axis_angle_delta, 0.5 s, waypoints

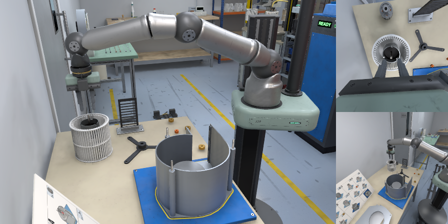R 284 -654 196, 0 1 -100, -35 94 1, 30. Base. Camera 1137 -239 586, -90 -13 -42, -13 99 -2

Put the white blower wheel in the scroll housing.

position: -0.1 -0.3 -4.9; rotation: -0.47 -0.19 -0.86 0.6
base: 0.0 0.0 0.0
